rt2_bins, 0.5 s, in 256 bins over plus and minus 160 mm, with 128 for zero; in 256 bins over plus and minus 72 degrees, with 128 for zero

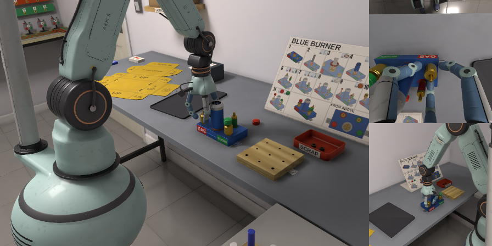R 380 -47 917, -1 0 -100, 66 75 -1, 41, tips 0 -29 147, 25 14 147, -25 14 147. Base. Camera -367 -664 1404, 64 61 -46, 65 -75 -9

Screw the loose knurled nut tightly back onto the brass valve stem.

0 128 128 128 129 128 128 198 128 132 128 125 127 128 131 126 128 128 128 128
